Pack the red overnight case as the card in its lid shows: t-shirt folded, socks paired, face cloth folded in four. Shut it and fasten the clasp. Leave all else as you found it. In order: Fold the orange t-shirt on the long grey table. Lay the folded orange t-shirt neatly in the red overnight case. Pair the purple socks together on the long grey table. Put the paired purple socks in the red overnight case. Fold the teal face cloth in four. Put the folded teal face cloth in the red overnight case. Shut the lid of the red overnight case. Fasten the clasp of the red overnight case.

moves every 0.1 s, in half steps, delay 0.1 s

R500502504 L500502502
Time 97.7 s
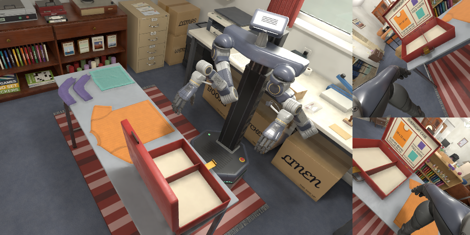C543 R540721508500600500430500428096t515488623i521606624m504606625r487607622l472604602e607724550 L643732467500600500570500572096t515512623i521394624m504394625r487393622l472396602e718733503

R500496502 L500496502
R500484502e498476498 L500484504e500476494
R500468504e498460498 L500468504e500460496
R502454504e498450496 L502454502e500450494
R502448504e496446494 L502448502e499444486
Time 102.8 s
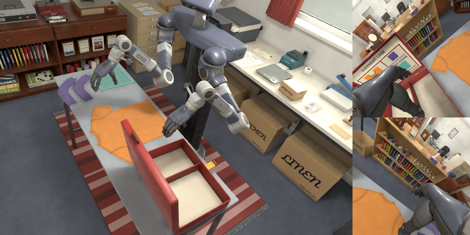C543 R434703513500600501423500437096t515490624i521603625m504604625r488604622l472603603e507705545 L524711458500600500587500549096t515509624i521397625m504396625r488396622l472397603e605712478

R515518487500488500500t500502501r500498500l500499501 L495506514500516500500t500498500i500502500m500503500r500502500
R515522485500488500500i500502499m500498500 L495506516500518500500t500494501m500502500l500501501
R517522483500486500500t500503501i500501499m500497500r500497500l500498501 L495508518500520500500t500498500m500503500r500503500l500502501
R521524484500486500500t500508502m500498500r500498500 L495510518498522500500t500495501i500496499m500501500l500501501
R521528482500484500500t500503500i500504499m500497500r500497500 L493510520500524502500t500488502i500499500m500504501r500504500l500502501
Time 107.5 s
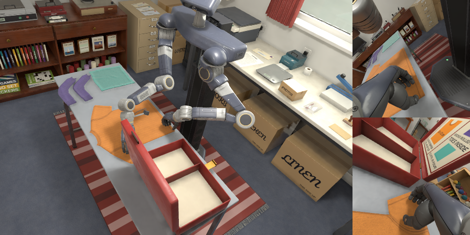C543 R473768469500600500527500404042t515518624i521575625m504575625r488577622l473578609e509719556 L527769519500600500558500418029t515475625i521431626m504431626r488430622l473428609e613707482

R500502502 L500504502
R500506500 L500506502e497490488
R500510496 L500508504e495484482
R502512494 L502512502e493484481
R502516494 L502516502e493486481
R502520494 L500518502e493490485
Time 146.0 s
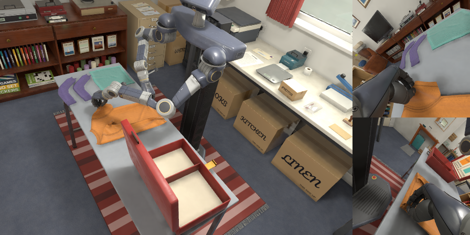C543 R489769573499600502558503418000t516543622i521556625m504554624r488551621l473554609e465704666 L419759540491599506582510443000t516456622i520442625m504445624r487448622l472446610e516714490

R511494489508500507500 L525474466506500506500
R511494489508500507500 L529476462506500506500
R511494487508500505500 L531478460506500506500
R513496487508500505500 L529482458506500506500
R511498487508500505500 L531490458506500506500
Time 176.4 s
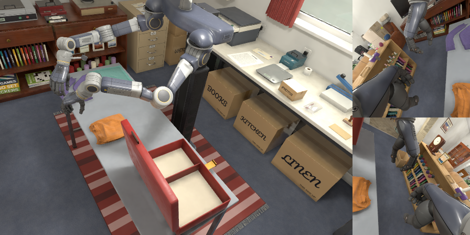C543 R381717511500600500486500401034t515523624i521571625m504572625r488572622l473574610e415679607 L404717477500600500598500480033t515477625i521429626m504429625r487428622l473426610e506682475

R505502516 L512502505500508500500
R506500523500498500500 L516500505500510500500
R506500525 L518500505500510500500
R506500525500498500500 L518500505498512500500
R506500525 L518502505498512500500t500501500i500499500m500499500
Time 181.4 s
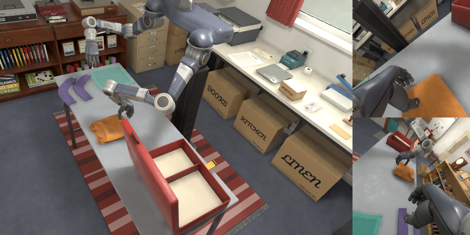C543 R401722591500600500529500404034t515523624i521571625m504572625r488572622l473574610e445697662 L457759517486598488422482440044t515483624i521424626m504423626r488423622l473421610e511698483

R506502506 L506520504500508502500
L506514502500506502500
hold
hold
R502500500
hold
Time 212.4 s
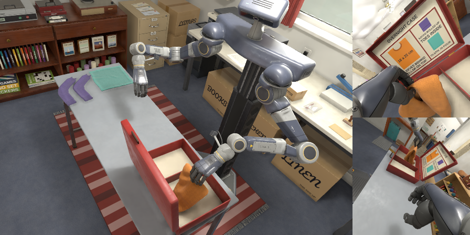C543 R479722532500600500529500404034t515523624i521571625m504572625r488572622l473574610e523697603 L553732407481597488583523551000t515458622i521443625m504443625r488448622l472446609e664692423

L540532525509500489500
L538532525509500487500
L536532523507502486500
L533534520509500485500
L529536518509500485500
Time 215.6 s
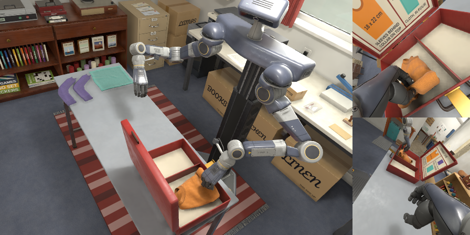C543 R479722532500600500529500404034t515523624i521571625m504572625r488572622l473574610e523697603 L572757419514599509584483551000t515458622i521444625m504443625r488448622l472446609e665690421

L500512498
L500514498498500502500
L498514500
L498514500
L498516498500500502500
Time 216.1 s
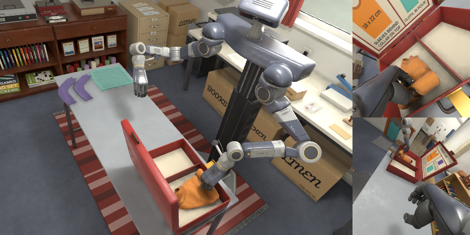C543 R479722532500600500529500404034t515523624i521571625m504572625r488572622l473574610e523697603 L571760418514599509584484552000t515458622i521444625m504443625r488448622l472446609e664691422

L496518496498500504500
L494518496
L492520495498500504500
L490522495498500506500
L486522493495500508500
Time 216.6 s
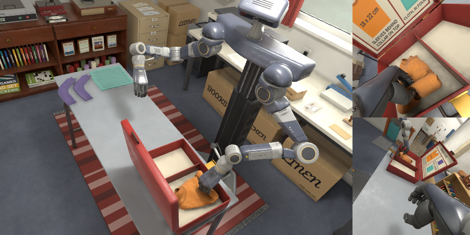C543 R479722532500600500529500404034t515523624i521571625m504572625r488572622l473574610e523697603 L569765417510599507585488552000t515458622i521444625m504443625r488448622l472446609e663694424

L485522491495500508500m500503499
L490516493496500506500t502491497
L496510498498500504500i499507497
Lt501495498i499505498m500502499r500498500l500498500
L502506500t501503500i500499499m500498500r500493500l500494500
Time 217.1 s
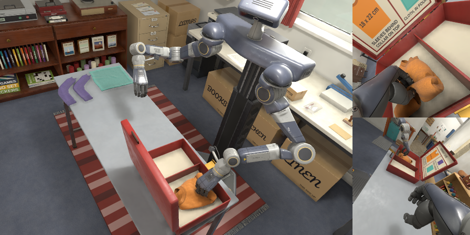C543 R479722532500600500529500404034t515523624i521571625m504572625r488572622l473574610e523697603 L566768415506600504585493552000t515458623i521443625m504444625r488448622l472446609e662697426

Lt500509502i500495500m500495501l500490500
Lt500510502i500494500m500494501r500492500
Lt500509502m500494501r500494500l500494500
Lt500507501m500495501
Li500499501
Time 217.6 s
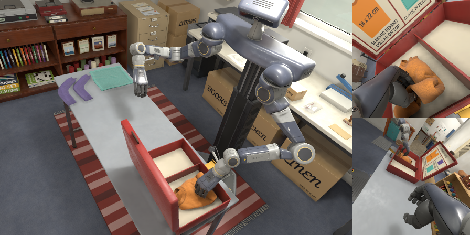C543 R479722532500600500529500404034t515523624i521571625m504572625r488572622l473574610e523697603 L566769415506600504585493552016t515469625i521438625m504438625r488438621l472436609e662697426

Lt500506500i500496501m500494500r500496500l500497500
Lt500504500
L500502500t500501500i500496500m500495500
Lt500498500i500497500
Lt500501500i500494500m500495501r500497500l500496500
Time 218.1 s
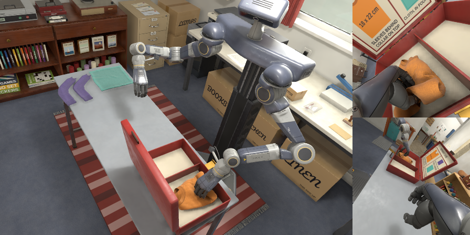C543 R479722532500600500529500404034t515523624i521571625m504572625r488572622l473574610e523697603 L566769415506600504585493552025t515473625i521435625m504432625r488434622l472433609e662697426

L502500500i500494500m500496500r500497500
L500498500t500504500i501493500m500495500r500496500l500495500
L500490498498500502500i501495500r500497500
L502482498t501503500i500495500m500496500r500497500l500497500
L504468498498500504500i500497500m500499500
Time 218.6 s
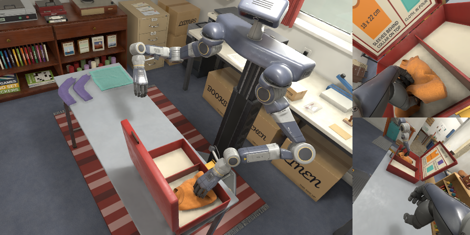C543 R479722532500600500529500404034t515523624i521571625m504572625r488572622l473574610e523697603 L566766415505600503585494552035t515477625i522426625m504426625r488429622l472427609e663697426

L504458496t500502500i499500500m500501500r500498500l500498500e513472487
L504458494498504504500i500502500e512464479
L504462494498510504500e510460475
L504468494500516502500e510452471
L507472490500520502500t500501500r500499500
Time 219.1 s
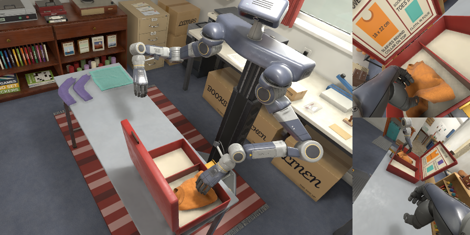C543 R479722532500600500529500404034t515523624i521571625m504572625r488572622l473574610e523697603 L567755413502600501589497546036t515478625i521427625m504427625r488427622l472425609e666688421

L509474489500518502500
L509476489500518502500
L509480489500516502500
L509484487500514502500l500499500
L509486489500514500500
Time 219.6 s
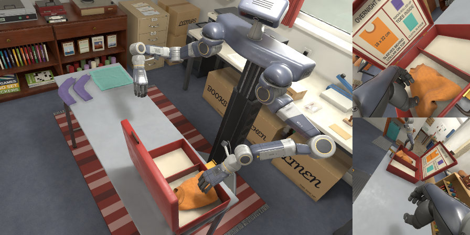C543 R479722532500600500529500404034t515523624i521571625m504572625r488572622l473574610e523697603 L569748410501600501595499531037t515479625i521427625m504427625r488426622l472425609e668672414

L507486488500512500500
L507488488500510502500
L507490490500508502500
L507490492500508500500
L507492492500508500500
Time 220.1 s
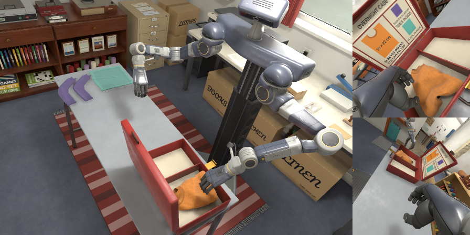C543 R479721532500600500529500404034t515523624i521571625m504572625r488572622l473574610e523697603 L570745406500600501598499522037t515479625i521427625m504427625r488426622l472424609e666660410

L507494492500508502500
L505494492500506502500
hold
L502500500
hold
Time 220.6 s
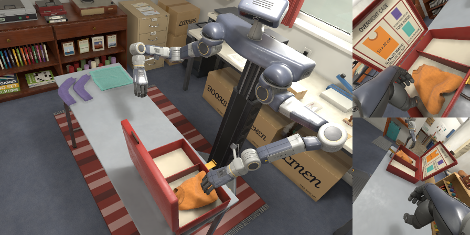C543 R479722532500600500529500404034t515523624i521571625m504572625r488572622l473574610e523697603 L571743405500600501598500517037t515479625i521427625m504427625r488426622l472424609e664653408

hold
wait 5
B500503500
B499512500
L502502502 B497526500
B495539500
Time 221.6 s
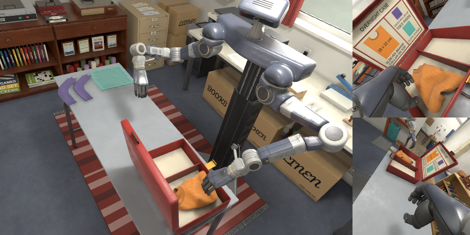C543 R482722530501600499529499404034t515523624i521571625m504572625r488572622l473574610e527697599 L573743402500600500598500517037t515479625i521427625m504427625r488426622l472424609e667653404

B493548500
B492555500
B493557500
B493556500
B493551500
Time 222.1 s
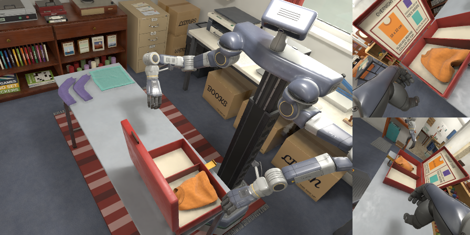C543 R503721506500600500529500404034t515523624i521571625m504572625r488572622l473574610e546697577 L595743379499600501598500518037t515479625i521427625m504427625r488426622l472424609e687653382

B494544500
B496533500
B498520500
hold
hold
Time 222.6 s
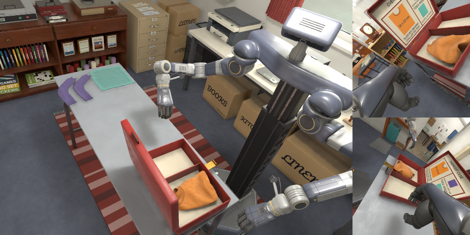C543 R514721494500600500529500404034t515523624i521571625m504572625r488572622l473574610e557697565 L606743367499600501598501518037t515479625i521427625m504427625r488426622l472424609e698653371

hold
hold
hold
hold
hold
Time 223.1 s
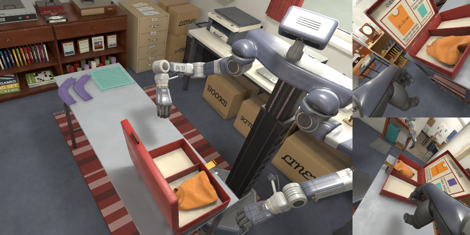C543 R513721495500600500529500404034t515523624i521571625m504572625r488572622l473574610e557697565 L605743368500600501598500517037t515479625i521427625m504427625r488426622l472424609e698653371

hold
hold
R506504494500502500500m500499500r500499500 L497500508
R515504485500504500500t500501500m499500500l500499500 L495500510i500501500r500501500l501501500
R520506479500506500500m500499500 L493500512
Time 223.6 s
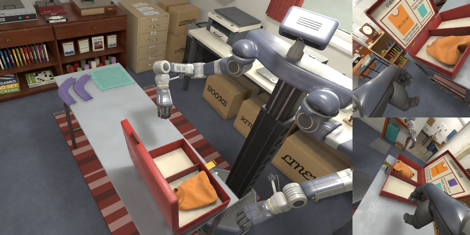C543 R514722493500600500528500404033t515523624i521571625m504571625r488572622l473574610e557698565 L604743369500600501598500517037t515479625i521427625m504427625r488427622l472424609e698654371

R520508477500508500500r500499500 L491500513t500498500
R522508474500508500500t501505500i500497500m500499500 L489498517500502500500t500499500m500501500r500501500l500501500
R526510470500510500500t500501500i500498500m500498500r500499500l500499500 L489498519t500498500m499500500r500502500l500502500
R531510464500512500500t501505499i500497499r500499500 L486498523t500494499i500503500m500501500
R533512460498512500500t500499500i500499500m500498500r500498500l500498500e509514491 L484500525t500498500m500503500r500502500l500502500
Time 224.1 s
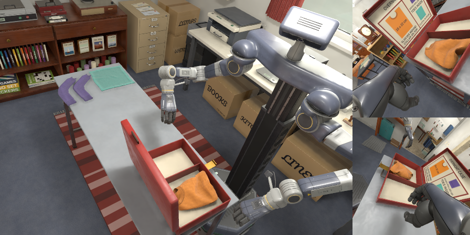C543 R521724485500600500519500402028t515526624i521568625m504569625r488570621l473572610e560703562 L600742373500600501599500517033t515477625i521429625m504428625r488429622l473427609e697659371

R537516455498514500500t500503500i500498500m501500500e509514489 L480500527498502500500t500495499m500502500
R542518449500516500500t500499500m500498500r500498500l500498500 L478500530t500499500i500502500m500503500r500502500l500503500
R544520443500516500500t500504500 L477500534500502500500t500497500m500501500r500502500
R547522439500518502500t500500501i500499500m500497500r500498500l500497500 L475500536500502500500t501493498i500504499m500502499r500503500l500503500
R551524438500520502500t500504500i500498500m500499500 L473500538t499500500i500501500m500501500
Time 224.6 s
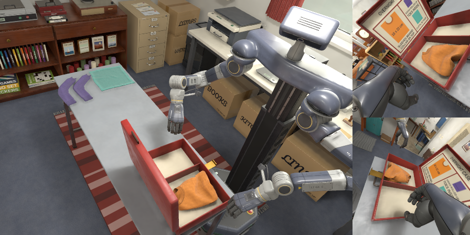C543 R532729470500600500504500400023t515529624i521566625m504567625r488568621l472570610e564709557 L594742381500600500599500515024t515472624i521433625m504431625r488432622l473430609e693668370

R553526434500520500500t500501500m500498500r500497500l500497500 L473500540500502500500t500496499i500503500m500502500r500503500l500503500
R553528430500522500500t500505499i500498500r500498500 L473502542t499502501
R555528428500522500500t500501500i500498500m500497500r500497500l500498500 L471504544500502498500t500499500i500501500m501500500r500503500l500503500
R558528424502520498500t500504499m500499500 L468506548500502496500t501495499i500503499m500502500
R558530422504520498500t500500501i500498500m500497500r500498500l500498500e485516435 L466510550500502496500t500498500i500503500m500504500r500503500l500503500e441530488
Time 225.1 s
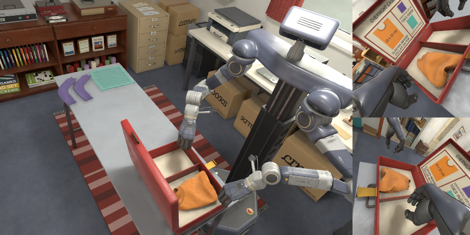C543 R547736450501600502484502401017t515532624i521564625m504564625r488564621l472566610e566717543 L586742393502600500599498513020t515469624i521435625m504433625r488436622l473434609e684679369

R554530426504520500500t500503499m500499499 L468514548500502496500t500499501l500502500
R549532433504518500500t499500500i500498500m500497500r500498500l500497500 L473518542500502496500t499500501i500502500m500504500r500502500l500502500
R542532445504516500500t500504499i500498500m500499500 L477518534500500496500t500499500i500501500m500501500
R533532458502516500500t500500501m500498501r500498500 L484518527500500496500t501493498i500504499m500502500r500501500l500501500
R522534472502514498500t500501500m500501500 L489520517t500499500i500499500m500499500r500501500l500501500
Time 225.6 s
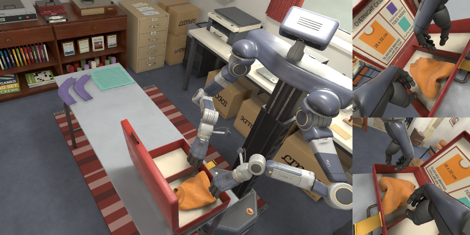C543 R559744433502600506468506406011t515535624i521561625m504562625r488562621l472563610e565720528 L579747403506600501599494512013t515466624i521439625m504438625r488438622l473436609e671687368

R515534483502510498500t501507498i500495499m500498499 L493522514500500496500t500495499i500502500m500501500
R511536489502506500500t500499500i500499500m500499500 L497528510t499503501i500500501m500502500
R507538492502504500500 L498532506500500498500t500498500i500501500m500502500
R504538494i500502501 L500534504500502498500t500503501
R504536496500502498500e500500498 L500534504500502498500
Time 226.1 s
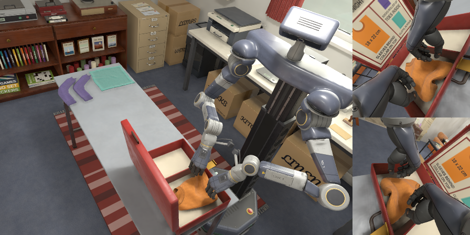C543 R562754429503600508462509408011t515534624i521560625m504560625r488561621l472563610e568722525 L577754405509600501599491512009t515464624i521440625m504439625r488439621l473437609e668690370

R502532500502504498500 L500532502500500498500
R500528502 L500526502
R502518502 L500516502
hold
hold
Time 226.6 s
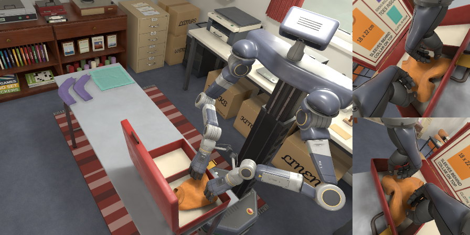C543 R562759429504599509461510409012t515534624i521560626m504560625r488561621l472563610e569722525 L577759405510599501599490511011t515466624i521440625m504439625r488439621l473437609e667693371

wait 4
R500502504
hold
hold
hold
R500506500 L502506502
R500510500 L500510502
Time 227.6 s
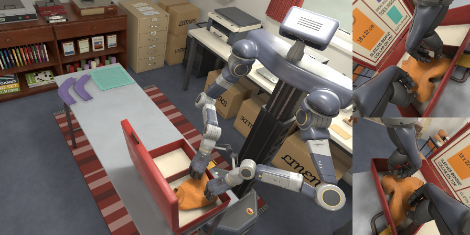C543 R562760429504599509461510409012t515534624i521560626m504560625r488561621l472563610e569722525 L577760405510599501599490511011t515466624i521440625m504439625r488439621l473437609e667693371

R500514502 L498514500e490494495
R500518502 L498518502e490498497
R500522500 L500522502
R500526500 L500526502
R500526500 L500526500
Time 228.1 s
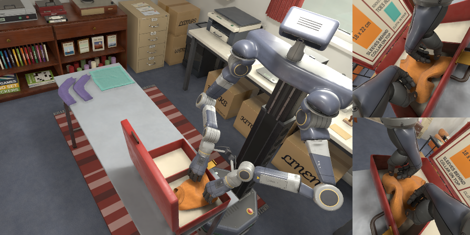C543 R562765428504599509461510409012t515534624i521560626m504560625r488561621l472563610e570723526 L577765405510599501599490511011t515466624i521440625m504439625r488439621l473437609e666694372

R498526502 L500526500
R500524502 L500524500
R500522502 L500520500
R500516500 L500514502
R500512502 L500512502
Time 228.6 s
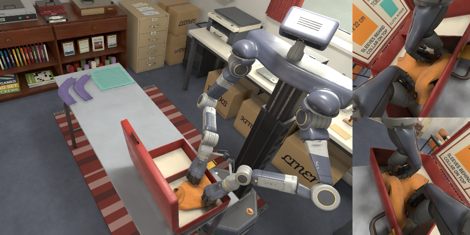C543 R561770428504599509461510409011t515534624i521560626m504560625r488561621l472563610e572723526 L576770404510599501599490511011t515466624i521440625m504439625r488439621l473437609e666697374

hold
Li500499501
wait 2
Ri500501499m500501500
hold
Rt500499501
hold
Rt500502499r500496500l500495500
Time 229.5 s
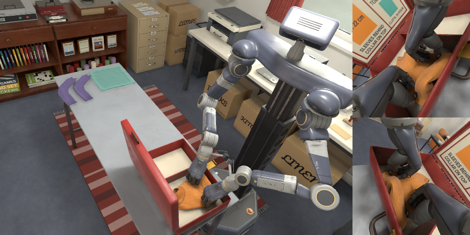C543 R561771428504599509461510409012t515533625i521561625m504560625r488561621l472563610e572723526 L576771404510600501599490511012t515466624i521440625m504439625r488439621l473437609e666697374

Rt501508498i500497500m500498500r500495500
Rt501510497i500496499m500497499 Lt499501500
Li500499500
Rr500499500l500499500
R500504500t499498501i500501501m500500501r500499500
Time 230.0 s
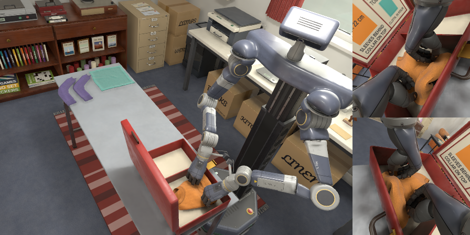C543 R561771428504599509461510409000t516542622i521557624m504558624r488556621l472558610e572723526 L576771404510600501599490511012t514467624i521440625m504439625r488439621l473437609e666697374

R498506500t499496501i500502501m500501501 L500506500
R496506500r500499500l500499500 L498508500
R496506500t500497501r500499500l500498500 L496506500t501500500
R494506498t500498501 L496504498i500498501
R490504495498500502500t500498501m500501501 L494504496498500502500
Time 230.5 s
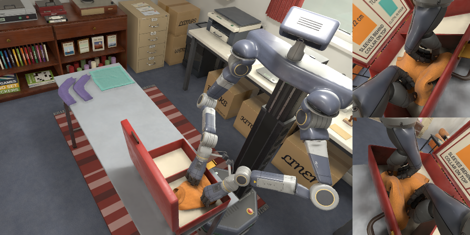C543 R560771427504599509461510409005t515538623i521558624m504557624r488554621l472556610e571723525 L575771404510600501599490511012t515467624i521441625m504440625r488439621l473437609e665697374

R488504495496500502500 L492504493
R484504495496500502500i500502501 L492504493500500504500t500499501i500497501m500500501
R482502495496500502500t500499500 L491504491500500504500
R480504493496500502500r500499500 L489504489500500504500t500499500
R477504492496500502500 L489504489498500504500
